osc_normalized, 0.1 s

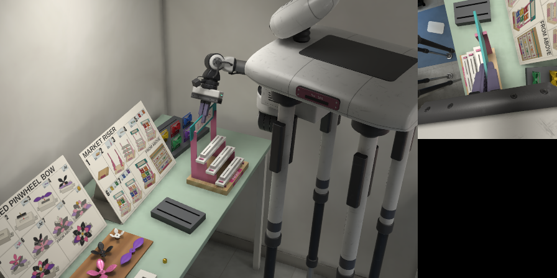R 559 13 1033, -12 48 -87, 97 24 -1, 3. Base. Camera -627 1397 2113, 54 -65 -54, -77 -64 0

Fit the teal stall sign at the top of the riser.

[0.000, 0.001, 0.000, -0.014, 0.002, 0.000, 0.60, 0.000, 0.000, 0.000]
